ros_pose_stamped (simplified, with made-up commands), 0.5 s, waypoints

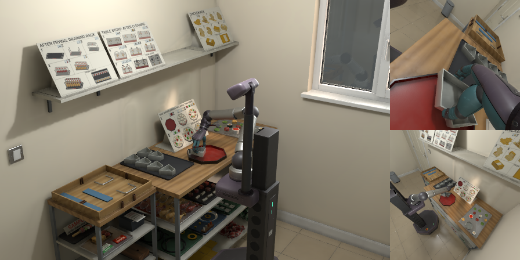R 478 -170 82, 0 0 -100, 4 100 0, 75, tips 15 2 125, 23 92 125, 7 92 125, -10 42 56, -22 42 51. Base. Camera -1193 2254 1406, 54 -76 -37, -82 -58 0
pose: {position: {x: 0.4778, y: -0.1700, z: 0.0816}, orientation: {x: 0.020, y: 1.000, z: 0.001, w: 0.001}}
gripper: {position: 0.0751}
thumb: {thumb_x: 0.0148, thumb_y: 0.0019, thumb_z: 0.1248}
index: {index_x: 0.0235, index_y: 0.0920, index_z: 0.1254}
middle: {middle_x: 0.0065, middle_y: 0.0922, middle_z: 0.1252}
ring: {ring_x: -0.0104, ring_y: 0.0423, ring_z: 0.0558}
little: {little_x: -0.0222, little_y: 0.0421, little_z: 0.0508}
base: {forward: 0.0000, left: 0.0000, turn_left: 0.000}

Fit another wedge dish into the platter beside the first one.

pose: {position: {x: 0.4777, y: -0.1691, z: 0.0569}, orientation: {x: 0.024, y: 1.000, z: -0.006, w: -0.003}}
gripper: {position: 0.0607}
thumb: {thumb_x: 0.0151, thumb_y: 0.0240, thumb_z: 0.1247}
index: {index_x: 0.0226, index_y: 0.0822, index_z: 0.1262}
middle: {middle_x: 0.0064, middle_y: 0.0820, middle_z: 0.1244}
ring: {ring_x: -0.0107, ring_y: 0.0426, ring_z: 0.0556}
little: {little_x: -0.0217, little_y: 0.0421, little_z: 0.0506}
base: {forward: 0.0001, left: 0.0000, turn_left: 0.000}
